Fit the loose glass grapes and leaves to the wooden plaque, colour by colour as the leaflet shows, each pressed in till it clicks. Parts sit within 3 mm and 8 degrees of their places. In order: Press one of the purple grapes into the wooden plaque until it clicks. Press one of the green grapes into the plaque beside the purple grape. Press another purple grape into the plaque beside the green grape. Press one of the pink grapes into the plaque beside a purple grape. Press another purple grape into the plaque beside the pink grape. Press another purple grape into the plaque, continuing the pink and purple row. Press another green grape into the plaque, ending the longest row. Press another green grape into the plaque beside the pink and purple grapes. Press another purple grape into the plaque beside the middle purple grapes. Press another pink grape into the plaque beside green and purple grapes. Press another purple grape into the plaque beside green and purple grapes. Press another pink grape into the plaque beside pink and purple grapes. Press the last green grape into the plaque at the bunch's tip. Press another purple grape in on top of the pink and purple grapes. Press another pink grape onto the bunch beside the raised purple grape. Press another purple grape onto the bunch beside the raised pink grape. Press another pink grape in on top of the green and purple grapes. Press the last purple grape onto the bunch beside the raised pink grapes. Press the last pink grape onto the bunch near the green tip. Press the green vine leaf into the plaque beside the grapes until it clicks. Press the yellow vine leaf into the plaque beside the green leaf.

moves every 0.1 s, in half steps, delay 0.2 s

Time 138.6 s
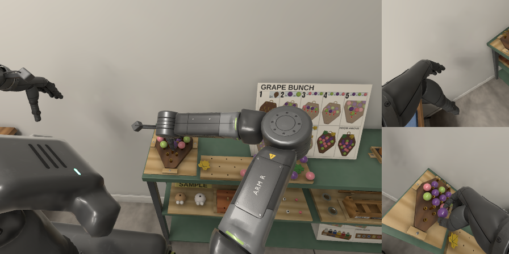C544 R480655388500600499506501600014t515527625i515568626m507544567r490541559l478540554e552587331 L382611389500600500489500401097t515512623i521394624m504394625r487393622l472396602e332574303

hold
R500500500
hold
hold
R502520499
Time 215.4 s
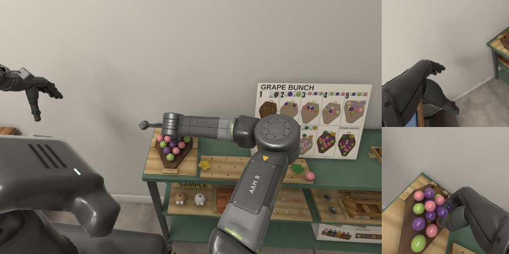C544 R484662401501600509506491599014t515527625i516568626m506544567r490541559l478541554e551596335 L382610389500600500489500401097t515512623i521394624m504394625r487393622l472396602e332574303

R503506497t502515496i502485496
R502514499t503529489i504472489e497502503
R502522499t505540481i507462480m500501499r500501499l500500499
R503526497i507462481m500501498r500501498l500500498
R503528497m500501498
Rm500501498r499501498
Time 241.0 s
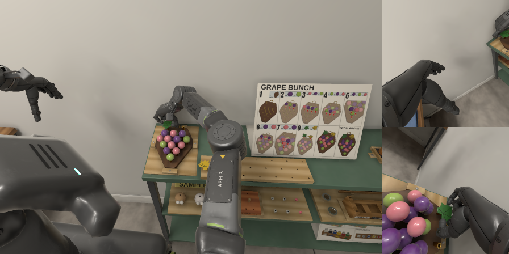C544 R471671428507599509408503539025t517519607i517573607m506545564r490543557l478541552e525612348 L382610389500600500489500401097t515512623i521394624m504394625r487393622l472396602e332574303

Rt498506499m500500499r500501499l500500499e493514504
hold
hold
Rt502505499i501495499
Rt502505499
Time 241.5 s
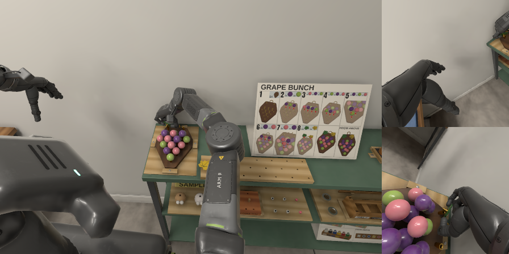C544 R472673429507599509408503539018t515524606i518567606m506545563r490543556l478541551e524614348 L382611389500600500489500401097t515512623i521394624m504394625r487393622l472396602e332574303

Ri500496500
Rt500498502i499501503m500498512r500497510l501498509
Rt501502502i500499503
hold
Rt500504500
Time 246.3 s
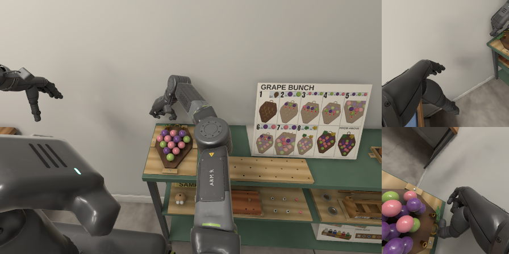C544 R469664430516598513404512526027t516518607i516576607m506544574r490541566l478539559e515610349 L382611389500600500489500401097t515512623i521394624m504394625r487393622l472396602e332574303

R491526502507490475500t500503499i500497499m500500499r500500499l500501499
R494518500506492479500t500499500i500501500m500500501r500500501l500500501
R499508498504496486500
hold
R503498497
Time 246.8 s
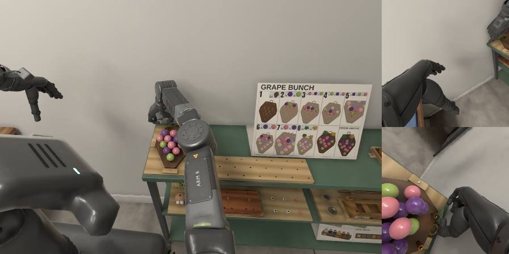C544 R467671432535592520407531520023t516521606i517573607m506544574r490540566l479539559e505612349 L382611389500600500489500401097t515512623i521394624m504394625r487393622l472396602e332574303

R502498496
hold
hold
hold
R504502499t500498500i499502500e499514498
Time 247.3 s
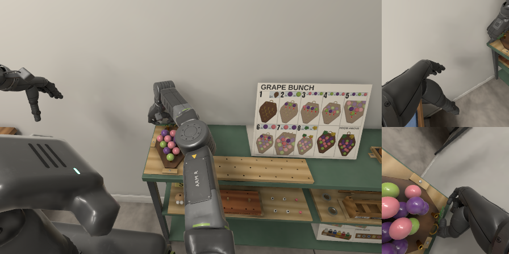C544 R467671431536591521407532520024t516520606i517574607m506544575r490540566l479539560e504613349 L382610389500600500489500401097t515512623i521394624m504394625r487393622l472396602e332573303

R507508499
R510516499
R511516501
R508516501
R507512499
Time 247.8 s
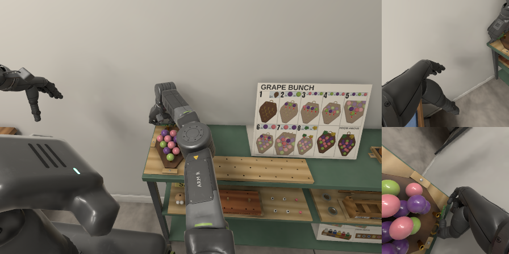C544 R468673432536591520407532520027t516518606i516576607m506544575r490540566l479539560e504615350 L382611389500600500489500401097t515512623i521394624m504394625r487393622l472396602e332574303

R504508499
R504504499
hold
hold
R502498496
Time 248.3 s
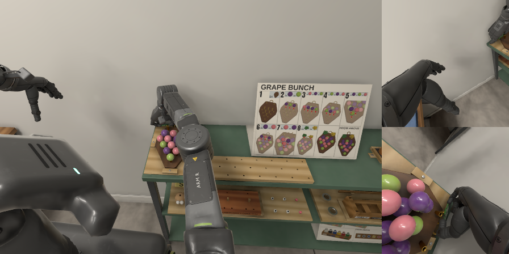C544 R470676433536591520407532520027t516518606i516576607m506544575r490540566l479539560e503617349 L382611389500600500489500401097t515512623i521394624m504394625r487393622l472396602e332574303

hold
hold
hold
R503498497502500499500t500498501i500502500
R503498497503500495500
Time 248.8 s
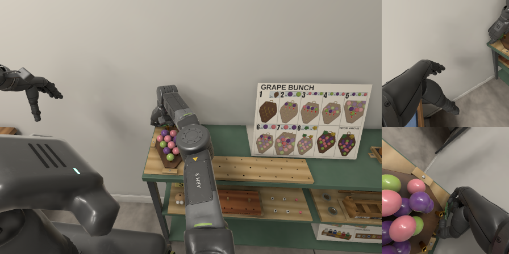C544 R469676432536591521407532520027t516518606i516576607m506544575r490540566l479539560e503617349 L382610389500600500489500401097t515512623i521394624m504394625r487393622l472396602e332574303

R500498497504498489500
R497498497504498486500
R496498495505496485500e486504499
R499498496505498485500
R502498496504498486500
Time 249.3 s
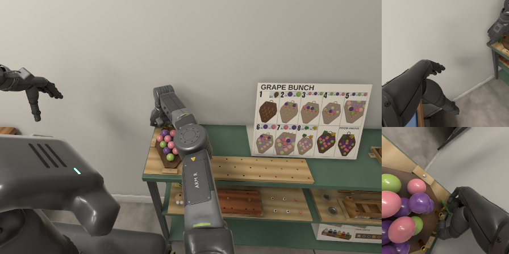C544 R469676433543588523410539520030t516516607i516578607m506544575r490540566l479539560e502617349 L382611389500600500489500401097t515512623i521394624m504394625r487393622l472396602e332574303

R500498497504498489500
R500498497503498492500
Re497508500
hold
hold
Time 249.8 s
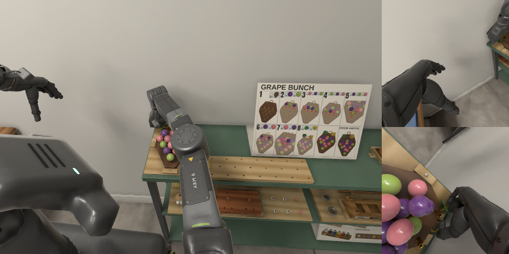C544 R469676433550582527414546520030t516516607i516578607m506544575r490540566l479539560e500617349 L382611389500600500489500401097t515512623i521394624m504394625r487393622l472396602e332573303

R503496497502500499500
hold
hold
hold
R502496496
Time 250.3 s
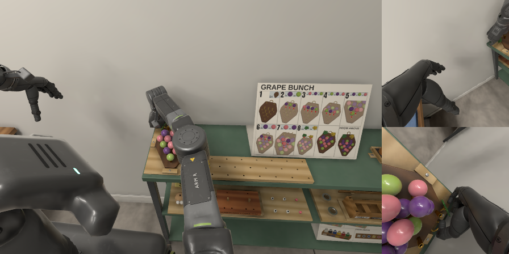C544 R469676433551582527414547520030t516516607i516578607m506544575r490540566l479539560e501618349 L382610389500600500489500401097t515512623i521394624m504394625r487393622l472396602e332573303

R502494496
R502490496
R502490496t500501499i500497500
R502488496t501507499i501492500
R503486495500500503500t501512499i501488500
R503482495502500509500t500508500i500497500
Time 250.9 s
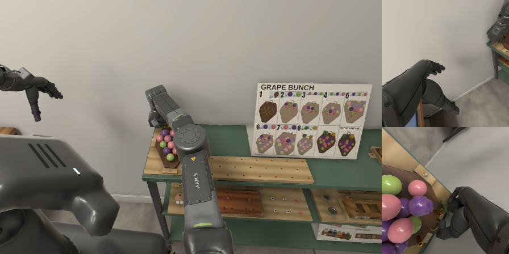C544 R469675432551582527414547520028t516517607i516576607m506544575r490540566l479539560e501617349 L382610389500600500489500401097t515512623i521394624m504394625r487393622l472396602e332574303

R505482493506502519500t500502499i500500499m500500499r500500499l500500499
R505480493509502526500t499495500i500498500m500500499r500500499l500500499
R506478495511502531500t501500500m500499500r499500500l501500500
R502480499512502535500t500502501i500496501m500500501r500500501l500500501
R500486503511502538500i500497500
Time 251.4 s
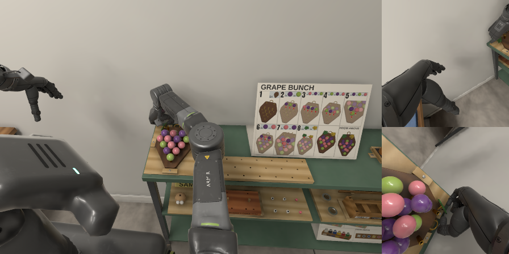C544 R469672432541586530409535522018t517523606i517569607m506544574r490540566l479539559e512615350 L382611389501600500489500401097t515512623i521394624m504394625r487393622l472396602e332574303

R500494503511502538500t500504500
R503502500513502536500t500500499i500499500
R504504499513502536500t500502499i500497499m500500498r500500499l500500499
R507506496512502535500i500499500m500500499
R507504496509502529500t500501500i500499500
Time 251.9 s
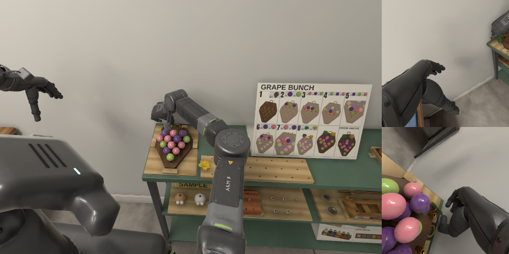C544 R468670433514591539404504526012t517527606i517565608m506544575r490540567l478539560e528620347 L382611389501600500489500401097t515512623i521394624m504394625r487393622l472396602e332574303

R506504498508502522500t501503499i501496499m500500499r500500498l501500499
R502500499505500515500t501501500i500501500m500500501r500500501l501500500
R502500499502500506500i500501500r500500501
R500498497l500500501
Re501492502
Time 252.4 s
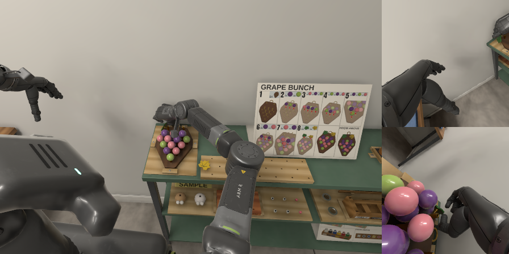C544 R468671433497589545405483527009t518530606i518563607m506543573r490540565l479539559e538628344 L382611389500600500489500401097t515512623i521394624m504394625r487393622l472396602e332574303

hold
hold
hold
R503498503
R504500507
R502508509
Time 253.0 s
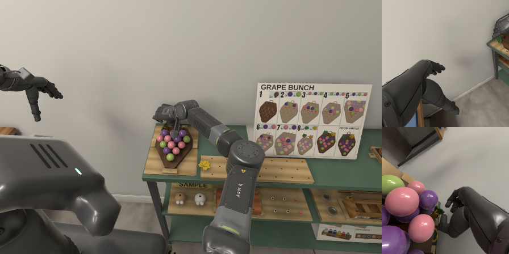C544 R468671433497589545405483527009t518529606i518564607m506543574r490540566l479539560e538627344 L382610389500600500489500401097t515512623i521394624m504394625r487393622l472396602e332574303

R501512507
R501516504
R501514502
R500514500
R500510500
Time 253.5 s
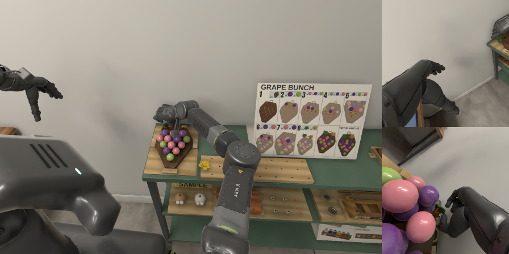C544 R469674435497589545405483527009t518529606i518564607m506543574r490540566l479539560e536629344 L382611389500600500489500401097t515512623i521394624m504394625r487393622l472396602e332574303

hold
hold
R502498496
Rt499504500i500496500
hold
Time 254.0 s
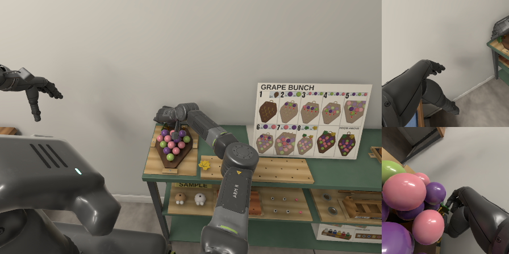C544 R468676436497589545405483527009t518529606i518564607m506543574r490540566l479539560e535631344 L382611389500600500489500401097t515512623i521394624m504394625r487393622l472396602e332574303

R502498499t500504500i500496500
Rt500503500i500495500
hold
Rt500502500i500495500
Rt500502500i500495500
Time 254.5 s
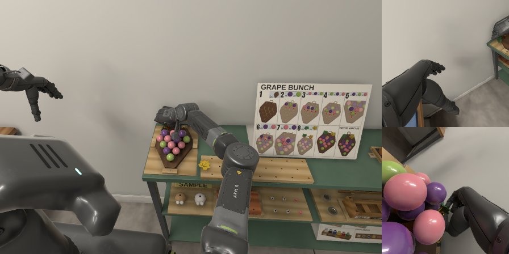C544 R468676435497589545405483527003t517534606i518560608m506543574r490540566l479539560e535631344 L382611389500600500489500401097t515512623i521394624m504394625r487393622l472396602e332574303

Rt500502500i500495500
Rt500502500i500495500
Rt500499499i500499499
Rt501502498i501497497m500500498r500500498l500500499
Rt501505497i501495496m500500497r500500497l501500497
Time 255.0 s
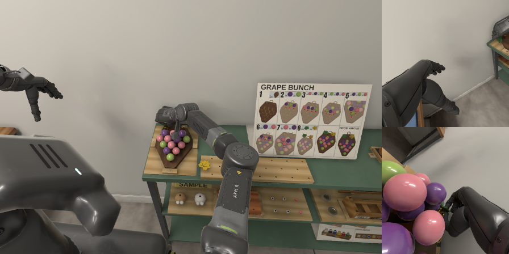C544 R468676435497589545405483527000t517536607i519554609m506543574r490540566l479539560e535631344 L382611389500600500489500401097t515512623i521394624m504394625r487393622l472396602e332574303

Rt501506497i501495497m500500497
Rt501506497i501494497m500500497r500500497l501501497
Rm500500497r500500497l501500497
Rm500500497r500500497
Rm500500497r500500497l500500498
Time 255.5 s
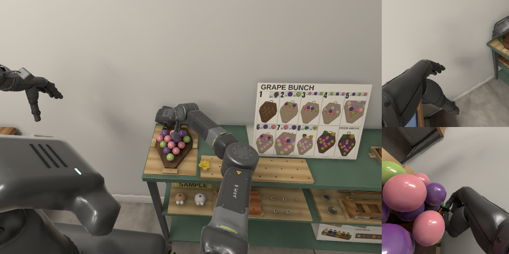C544 R468676435497589545405483527000t518537605i519553607m506543571r490540563l479539557e535631344 L382611389500600500489500401097t515512623i521394624m504394625r487393622l472396602e332574303

Rm500500497r500500497l500500498
R502494499
R500488497m500500497r499501498l500501498
R499478498
R497472497
R498460494t500506498i501494497m500501498r500501499l500501499
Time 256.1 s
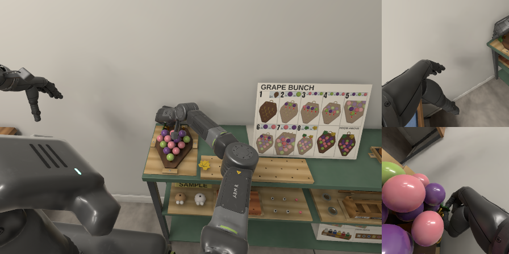C544 R468676435497589545405483527000t518537605i519553607m507544566r490540558l479540553e535630344 L382611389500600500489500401097t515512623i521394624m504394625r487393622l472396602e332574303

R501450489
R517440486501500502500
R535438480501502504500i501493496r500502499l500501500e544466486
R565452478501504507500
R586472474501506510500
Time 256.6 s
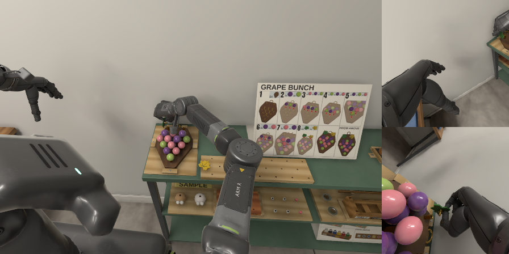C544 R468666434497589545405483527000t517538605i519553608m507545563r490541557l478541551e537626344 L382611389500600500489500401097t515512623i521394624m504394625r487393622l472396602e332574303

R597490474501508510500
R597494474502510511500
R594494474503510513500e572512448
R593498467502510514500e571514441
R592498463503510516500e568514435
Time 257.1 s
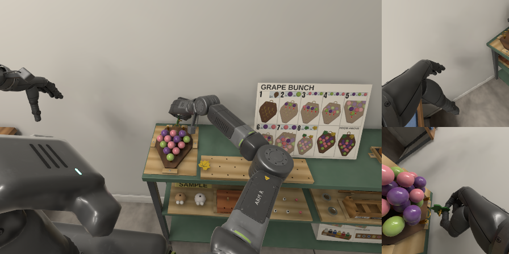C544 R487660429493588547408476532000t517538606i519552608m507545562r490543556l478542551e555625335 L382610389500600500489500401097t515512623i521394624m504394625r487393622l472396602e332574303

R591500455503512516500
R588504452503512516500
R586506449502512514500
R583508449502510514500
R580514449502510514500
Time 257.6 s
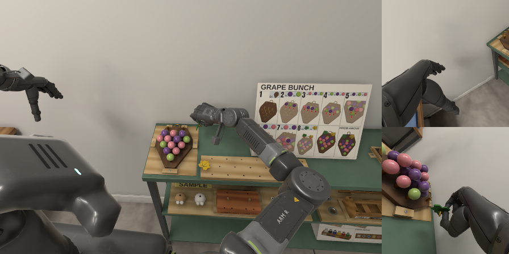C544 R510660420486585550416463540000t517538606i519552608m507545562r490543556l478542551e572628319 L382610389500600500489500401097t515512623i521394624m504394625r487393622l472396602e332574303

R562532459502510514500
R540548473502510511500
R519552486501508510500
R507540496502506509500
R500522500e499510496
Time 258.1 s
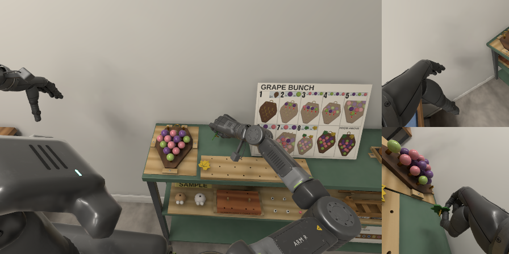C544 R526666409481583553425453546000t517538606i519552608m507545562r490543556l478542551e581634302 L383610389500600500489500401097t515512623i521394624m504394625r487393622l472396602e332574303

Re502498499
hold
hold
hold
hold
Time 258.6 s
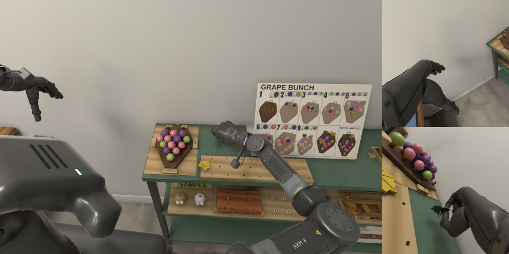C544 R527672409480581555428450548000t517538606i519552608m507545562r490543556l478542551e581637301 L382610389500600500489500401097t515512623i521394624m504394625r487393622l472396602e332574303

hold
R499498498
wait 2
R499508498500500503500t502506498
R499520498500500506500
R502526499
R502522499
R502512499
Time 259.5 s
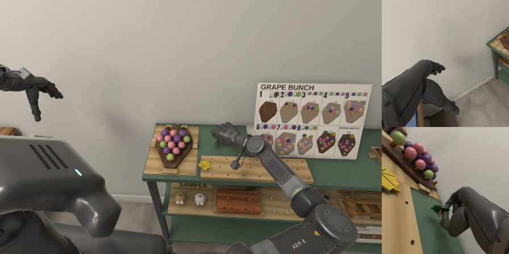C544 R527674409478581554429449548000t517538606i519552608m507545562r490543556l478542551e580639301 L382610389500600500489500401097t515512623i521394624m504394625r487393622l472396602e332574303

R499508498
hold
hold
hold
R500492497
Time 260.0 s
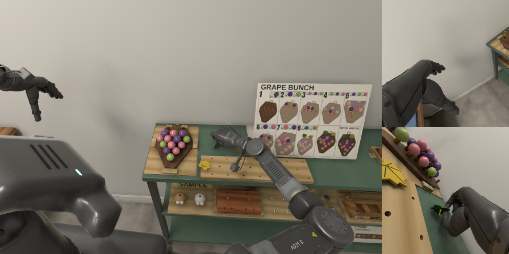C544 R527677409478581554429448548000t517538606i519552608m507545562r490543556l478542551e580642301 L383610389500600500489500401097t515512623i521394624m504394625r487393622l472396602e332574303

R500484497
R500474497
R500468497
R503462492502498499500
R505460485506498498500
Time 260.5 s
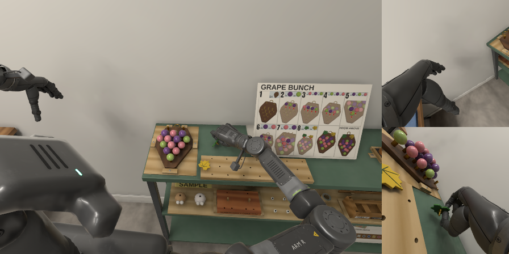C544 R527674409478581554429448548000t517538606i519552608m507545562r490543556l478542551e580640300 L383610389500600500489500401097t515512623i521394624m504394625r487393622l472396602e332574303

R512462474513500497500
R515466466520500493500
R519474457528500492500
R518482453530498492500
R519488452532498491500
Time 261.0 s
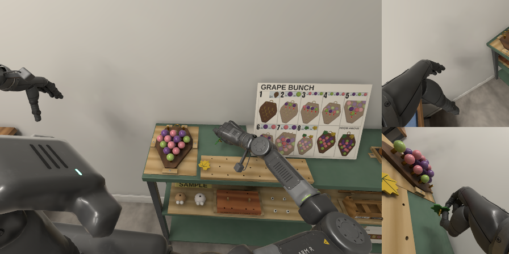C544 R529666404480576562427447542000t517538606i519552608m507545562r490543556l478542551e583637295 L383610389500600500489500401097t515512623i521394624m504394625r487393622l472396602e332574303

R520488453533498490500
R520490453535498488500
R519492455538498489500
R519492455539498487500
R520496456539500487500
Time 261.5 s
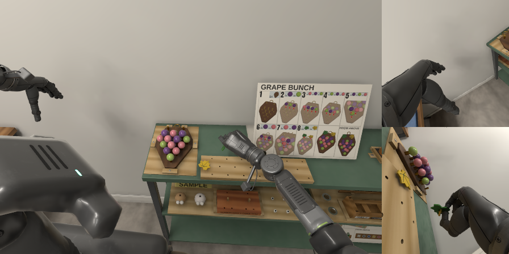C544 R534662393485557581422443525000t517538606i519552608m507545562r490543556l478542551e586643279 L383610389500600500489500401097t515512623i521394624m504394625r487393622l472396602e332574303

R521504458538500489500e453590437
R520514462536500490500e436602447
R515524474532500491500e425606465
R507530486529500491500e419600486
R500530497525500492500e422584501
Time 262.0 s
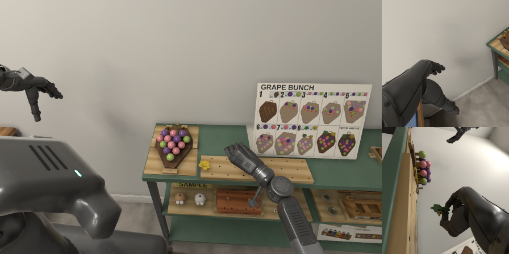C544 R539662384489530595416446507000t517538606i519552608m507545562r490543556l478542551e577662263 L383610389500600500489500401097t515512623i521394624m504394625r487393622l472396602e332574303

R498524501520500493500e433566508
R498518501512500495500e454540508
R500518500e477520504
R500514500e491506502
R500510500e496504501
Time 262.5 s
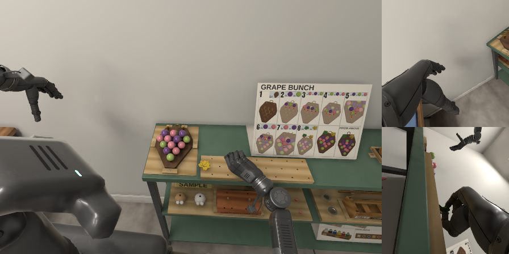C544 R540667383490514598413450498000t517538606i519552608m507545562r490543556l478542551e560680261 L382610389500600500489500401097t515512623i521394624m504394625r487393622l472396602e332574303

Re498502501
R500500500
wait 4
R500500500
hold
hold
Rt501503499i501496498
R501500502t499500500i500499500
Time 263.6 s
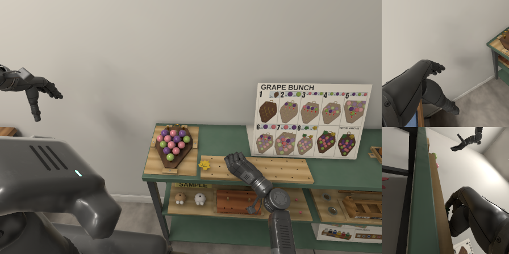C544 R540669383490515598413451499000t517538606i519552608m507545562r490543556l478542551e559681262 L382610389500600500489500401097t515512623i521394624m504394625r487393622l472396602e332574303

Rt500499500i500501500
Rt500498500i499502500
Rt501498500i500503500
Rt501497500i500503499
Rt500492500i499510499m500499504r500498503l501498502
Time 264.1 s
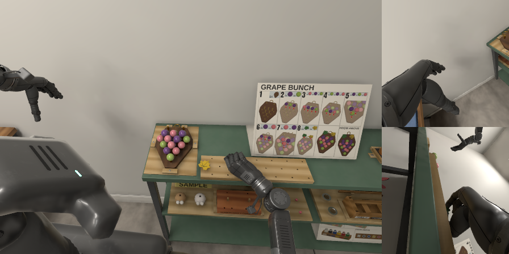C544 R540669383490515598413451499000t517536606i519554609m507545562r490543556l478542551e559681262 L382610389500600500489500401097t515512623i521394624m504394625r487393622l472396602e332574303

Rt499490500i498512500m500498507r500497504l500499503
Rt500493500i499510500m500499509r500498506l501498505
Rl500500504
Rm500501504l500499502
Rm500501503r500500502l500500502
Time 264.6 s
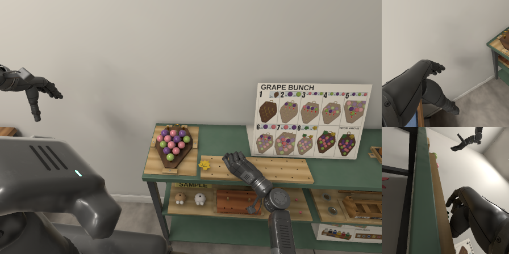C544 R540669383490515598413451499014t517526606i517567608m507543571r490540561l479540555e559681262 L382610389500600500489500401097t515512623i521394624m504394625r487393622l472396602e332574303

Rr500500502
R502500499r500500502
R504500499r500500502l500500502
R508500501r500500502
R511500501
R513500499l501499501
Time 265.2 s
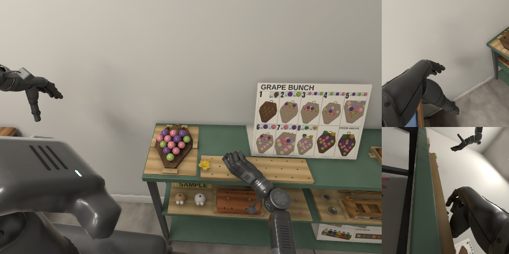C544 R540670383490515598413451499015t518526606i518568608m507544574r490540565l478540559e559681262 L382610389500600500489500401097t515512623i521394624m504394625r487393622l472396602e332574303

R514500498t499498500i499502500
R514498498
R514496498t499497500i499503500
R516490500
R513490499
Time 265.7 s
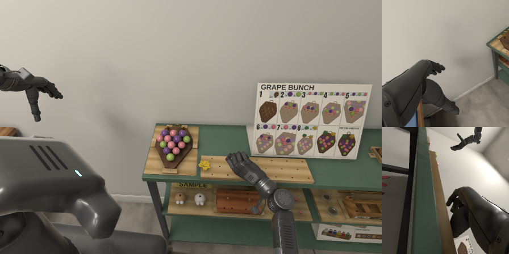C544 R544670383490515598413451498018t517524606i517570608m507544574r490540566l479539560e559681262 L382610389500600500489500401097t515512623i521394624m504394625r487393622l472396602e332574303

Re478516511
Re453534519
R498498501e439542527
R498498501500500500500e441538530
R500494500t500496500i500504500e448530529
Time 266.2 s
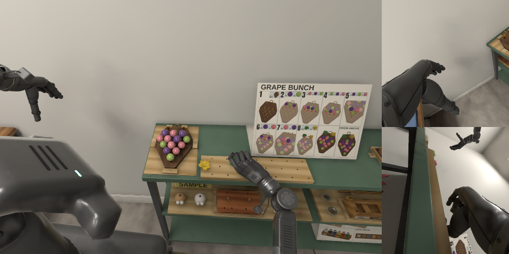C544 R546668382490515598413450498020t517522606i517571608m507544574r490540566l479539560e556684264 L383610389500600500489500401097t515512623i521394624m504394625r487393622l472396602e332574303

R500482500t499493501i499507500e475514519
R500472500500502500500e500500506
R500472500494508500500e513494491
R499478498487516498500
R497478500482524497500
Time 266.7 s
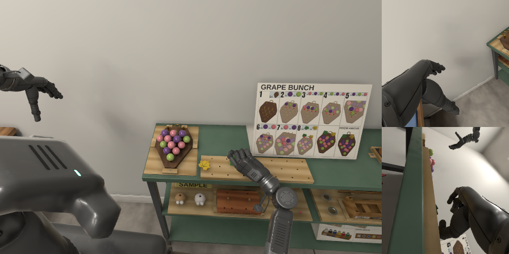C544 R546665383491515598413450499030t516516607i516578608m507544574r490540566l479539560e547689269 L382610389500600500489500401097t515512623i521394624m504394625r487393622l472396602e332574303

R494478500478530496500
R493480498476534497500
R489484496476534497500e544466475
R485488495476532497500e515488495
R485494495478532496500e483514517
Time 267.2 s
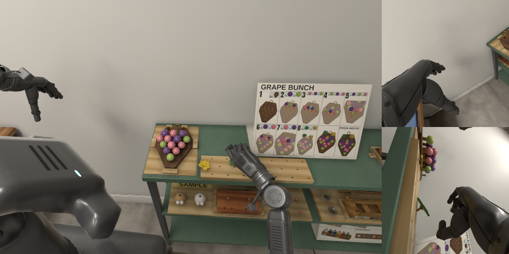C544 R545661383513532594415455527030t516516607i516578608m507544574r490540566l479539560e555684262 L382610389500600500489500401097t515512623i521394624m504394625r487393622l472396602e332574303

R489500496476534497500e455534534
R490504498476534497500
R492504499476534497500
R492506499475534495500
R492506499475534495500
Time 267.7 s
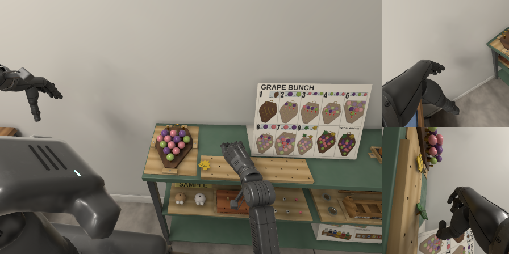C544 R543661381538548579425466557030t516516607i516578608m507544574r490540566l479539560e551687266 L382610389500600500489500401097t515512623i521394624m504394625r487393622l472396602e332574303

R493506501475534495500
R496506501476534497500
R497506503476534497500
R497506503476534497500
R495506504475534495500
